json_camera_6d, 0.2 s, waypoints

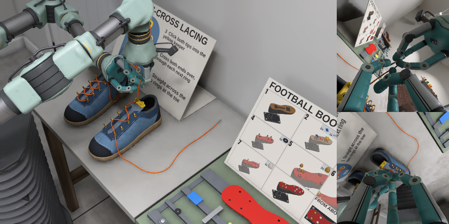R -76 -88 1184, 0 72 70, -57 58 -59, 0, tips 0 -9 147, 6 4 145, -7 3 146. L -90 -87 1212, 68 45 -58, -7 -75 -66, 21, tips 0 -28 101, 12 -7 147, -12 -7 146. Base. Camera 1000, 0 -72 -70
{"right": {"position": [-0.076, -0.088, 1.184], "rotation": [0.822, 0.396, -0.408, -0.569, 0.575, -0.588], "gripper": 0.000, "thumb": [0.000, -0.009, 0.147], "index": [0.006, 0.004, 0.145], "middle": [-0.007, 0.003, 0.146]}, "left": {"position": [-0.090, -0.087, 1.212], "rotation": [0.727, -0.490, 0.481, -0.068, -0.749, -0.660], "gripper": 0.021, "thumb": [0.000, -0.028, 0.101], "index": [0.012, -0.007, 0.147], "middle": [-0.012, -0.007, 0.146]}, "base": [0.000, 0.000, 0.000]}

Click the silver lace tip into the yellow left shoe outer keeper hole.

{"right": {"position": [-0.076, -0.087, 1.184], "rotation": [0.815, 0.404, -0.415, -0.579, 0.565, -0.588], "gripper": 0.000, "thumb": [0.000, -0.006, 0.146], "index": [0.003, 0.002, 0.144], "middle": [-0.004, 0.002, 0.144]}, "left": {"position": [-0.087, -0.085, 1.211], "rotation": [0.726, -0.490, 0.482, -0.068, -0.749, -0.659], "gripper": 0.020, "thumb": [0.000, -0.028, 0.101], "index": [0.012, -0.007, 0.147], "middle": [-0.012, -0.007, 0.147]}, "base": [0.000, 0.000, -0.001]}
